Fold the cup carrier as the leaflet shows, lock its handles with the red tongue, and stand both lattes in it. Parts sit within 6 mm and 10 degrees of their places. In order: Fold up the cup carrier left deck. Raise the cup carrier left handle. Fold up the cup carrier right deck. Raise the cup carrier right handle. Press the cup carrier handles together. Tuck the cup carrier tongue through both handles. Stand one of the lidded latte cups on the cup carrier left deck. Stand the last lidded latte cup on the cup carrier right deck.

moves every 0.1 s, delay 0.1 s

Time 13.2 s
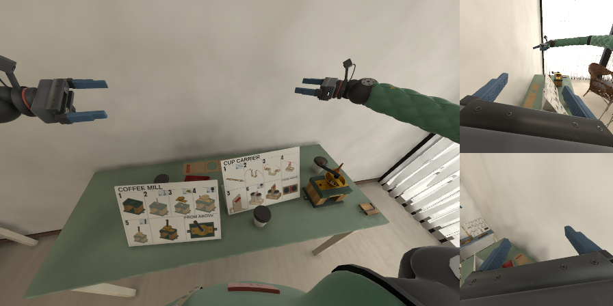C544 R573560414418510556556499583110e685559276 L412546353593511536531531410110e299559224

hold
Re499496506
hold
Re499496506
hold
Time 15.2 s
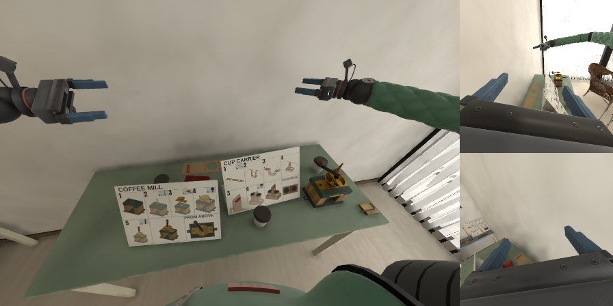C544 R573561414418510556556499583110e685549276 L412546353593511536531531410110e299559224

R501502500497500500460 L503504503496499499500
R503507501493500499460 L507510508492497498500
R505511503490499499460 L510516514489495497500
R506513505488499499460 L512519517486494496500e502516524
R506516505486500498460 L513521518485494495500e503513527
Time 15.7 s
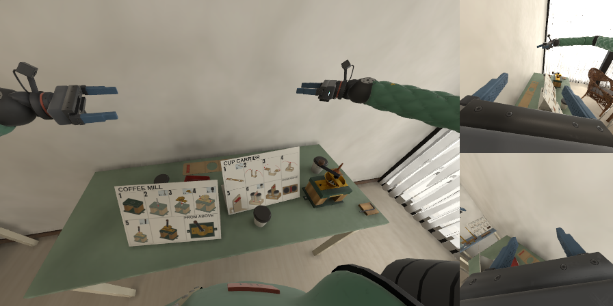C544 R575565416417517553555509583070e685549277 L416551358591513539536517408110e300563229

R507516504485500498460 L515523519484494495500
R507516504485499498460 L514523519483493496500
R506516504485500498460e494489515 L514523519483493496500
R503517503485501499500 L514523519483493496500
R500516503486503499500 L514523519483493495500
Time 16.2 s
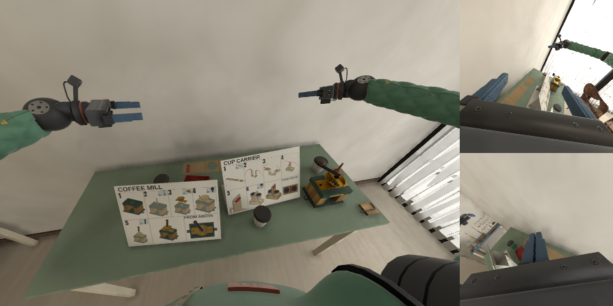C544 R578574419418533546556530577000e683546281 L424564369588519544547485413110e301568241

R496519502487505499500 L515523519483493495500
R492518502488507500500 L514523519484494496500
R490519501488508500500 L514523519484494496500
R490518500487509500500 L514524519483493495500
R490518500488509500500 L514523518483493495500
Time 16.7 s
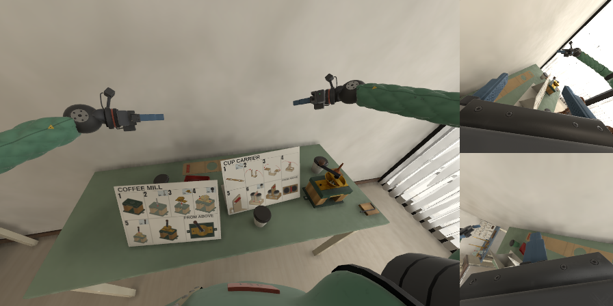C544 R575586420423544546563548561000e681543286 L433578380584527547554455429110e305570256

R489518500488508500500e492493518 L514523519483493496500
R489519500488508500500e490496521 L514522519483493496500
R489520500487509500500e490497521 L515523519483493496500
R489519501488509500500e489497522 L514524519483494496500
R489519500488509500500e488497523 L514523518483493495500
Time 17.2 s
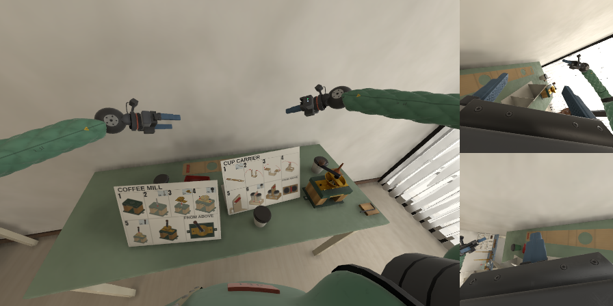C544 R570597422430554546571561536000e678540292 L441591391580536547557431455110e309570271

R489519499488509500500e489497521 L514524517483492495500
R490518499488509500500e488498522 L512523515484492497500
R489518499488509499500e486497525 L510522512485492498500
R488519499488509499500e486499525 L509523510485490498500
R489519500488508500500e486500524 L507524509485489498500
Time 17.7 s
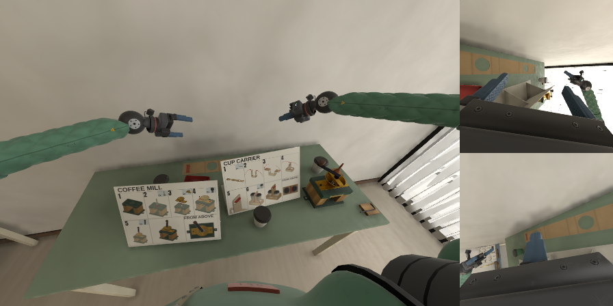C544 R564609422437564544574566509000e674539300 L448605400576545546556418488110e316568285

R489519500487509500500e484498526 L507525508485489499500
R489518500488509500500 L506523508485489499500
R488518499488509500500e483500526 L507523507485489499500
R489519499488509500500e484504524 L507524507485489499500
R489519499488508500500e483504525 L507524507485489499500e516505524
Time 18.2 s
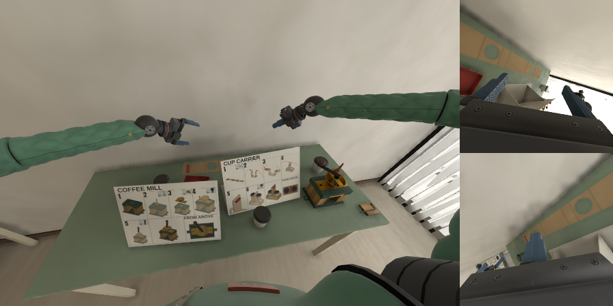C545 R558621423443574537573566481000e669538310 L453619405568557546553419523110e322567295

R489518499488508500500 L507524506485489499500e517504524
R489518499488509500500 L507523507485489499500
R488519498488509500500 L507524506485489499500
R488519498487509500500 L507524506485489499500
R489518499487509500500 L506524506485489499500
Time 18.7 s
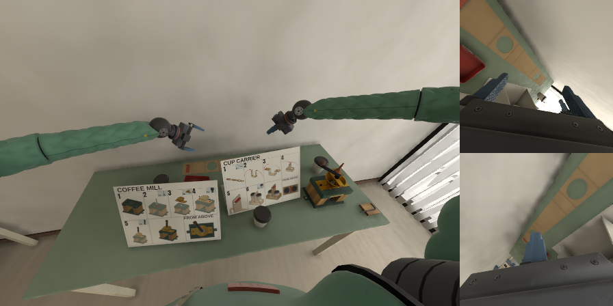C545 R552632423448581528567559454000e661538320 L457633410559569541543429556110e329569305

R489517499488508500500 L505525505485489500500
R489518499488508500500e479510524 L504526504486488501500e520507521
R488518499488509500500e481516522 L503526504486488501500e521508521
R489519499488509500500e480516522 L502527504486488501500e521510520
R488521499489509500500e478514523 L502528504486488501500e522512520
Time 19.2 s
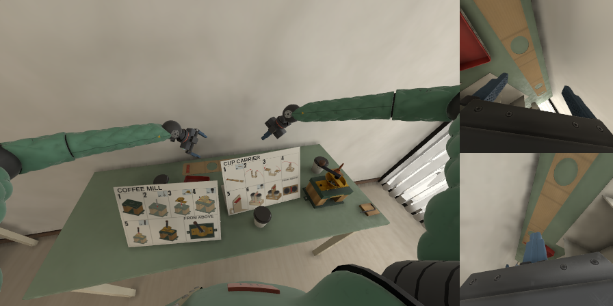C545 R547643423451585516556546431000e654541329 L460649413551580532528449581110e338573314

R488521502489510500500e476513523 L501527504486488501500e523512520
R488522502489509501500e476515523 L501526504486488501500e523512519
R488524503489510501500 L502527503486488502500e524512519
R489524504489510501500 L502527503486489502500e525512519
R489525503489510501500 L502527503486488501500e526516518
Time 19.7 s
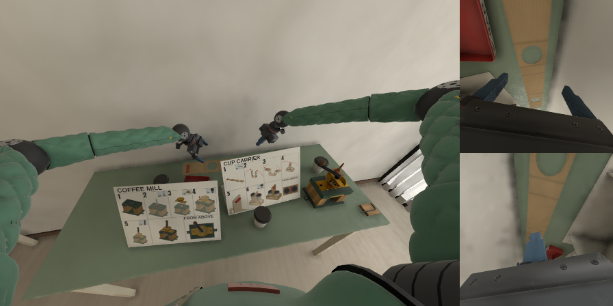C545 R541657425451587506541529414000e644546338 L462665416542588520509475596110e347577322

R489525504490510501500 L502526503487488501500e526516517
R488524504490510501500 L502526503488490501500e526518515
R488525503489510501500 L502527502490492501500
R489524504489510501500 L501528500493494501500
R490522504491509501500 L500524500496496501500
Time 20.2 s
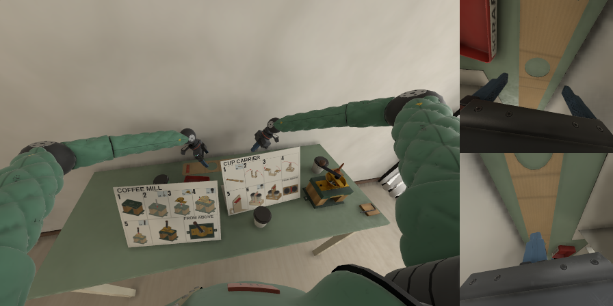C545 R535672428449586497523510403000e634555346 L463681417538592506490497599110e358584328

R491517502493508500500 L500520500498498500500
R493512501494506500500 L500516499
R497505500 L498507499
hold
hold
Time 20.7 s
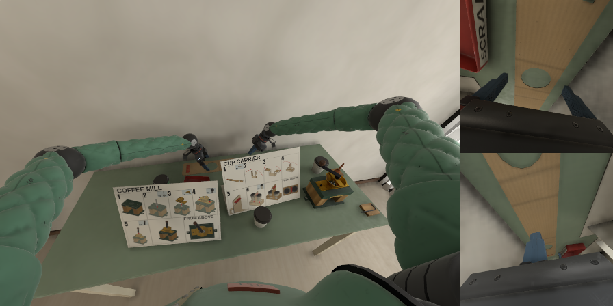C545 R532680429448585493513500401000e628562350 L463690418538593505488500599110e362590328

R499498499
hold
hold
R498498498 L499498498
R498497498 L499497498
hold
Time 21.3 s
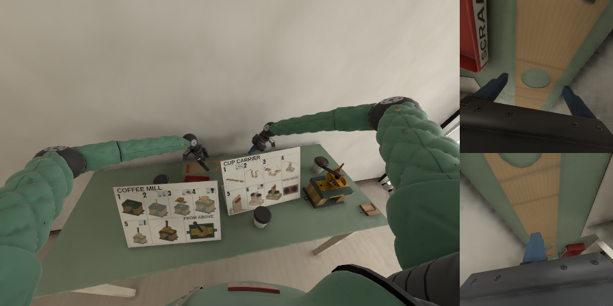C545 R531680429448585493513500401000e628562350 L463689418537593505488500599110e362590329

hold
hold
R499505499500500499500 L498503499
R498513499500501497500 L497509499
R497520500501501496500 L496512499
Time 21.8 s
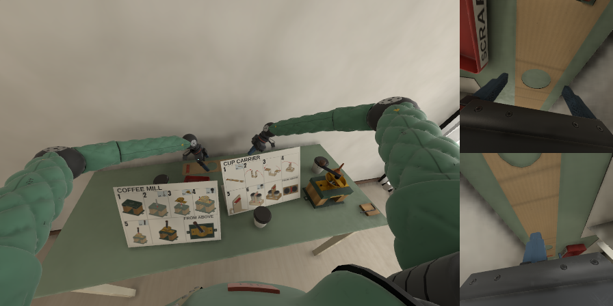C545 R531681429448585493513500401000e627562351 L462691418537593505488500599110e361590329

R497523500501500495500 L496512499500499501500
R498524499501500495500 L497510499
R498520500501500496500 L499507499
R499516500501500497500 L500504498
R499510499 L500502498500500500482
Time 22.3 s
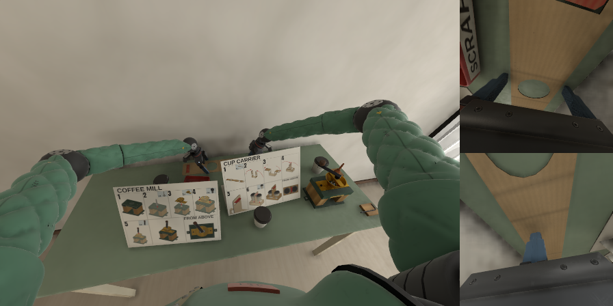C545 R530694430455589494512500401000e620566354 L462697418537593505487500599110e363593328

R500506498
R500503499500500499500
hold
hold
hold
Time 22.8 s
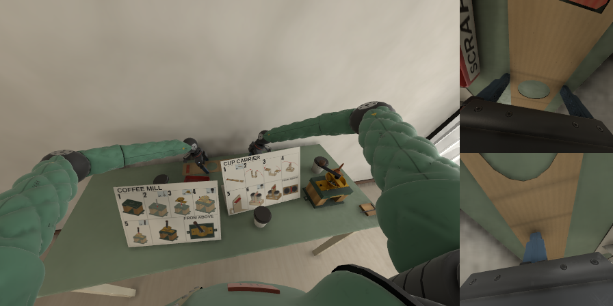C545 R530697430456590494512500401000e618568356 L462697418537593505487500599102e364594329

hold
R499501499 L499497499499500504500
L499494499499500509500
R500501499 L501489500498501514500
L502487500497501516500
L503486499497501517500
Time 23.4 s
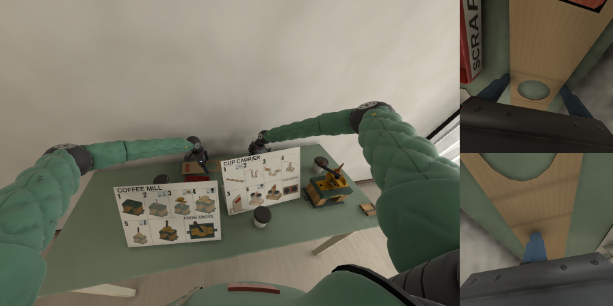C545 R530696430456590494512500401000e618568356 L462695418525597503487500599103e368588333

L503486499497501517500e534481524
L504486500497501518500
L505486500497501518500
L506487500497501517500
L507487500497501516500
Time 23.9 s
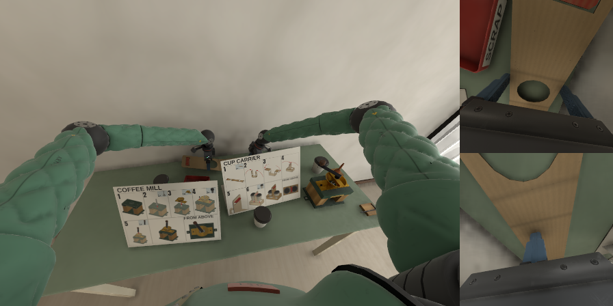C545 R530696430457590494512500401000e618567355 L463689418489599499486500599102e383576344

L508488500497501517500
L509488500497501517500
L510490500497501517500
L511491500497501517500
L511491500497501517500
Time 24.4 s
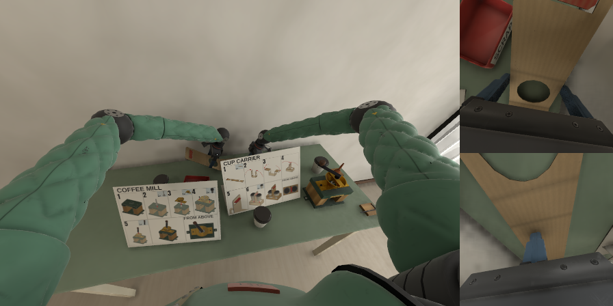C545 R530696430457590495512500401000e618567355 L466684419457590494487500599102e404570352

L510491500497501517500
L509492500498501514500
L507494500498501510500
L504496499499500506500
L502496499
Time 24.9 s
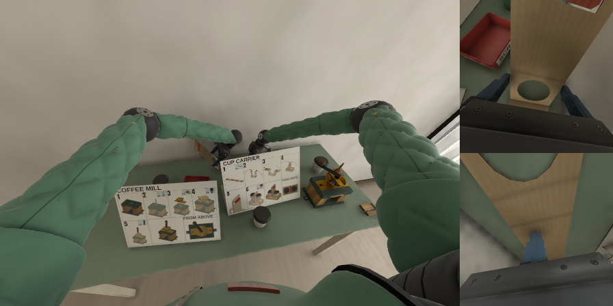C545 R530696430456590494512500401000e617567355 L471680419433574491487500599102e423571355

L502492499
L503485499
L508480500500501499500
L512478501500501498500
L513482500
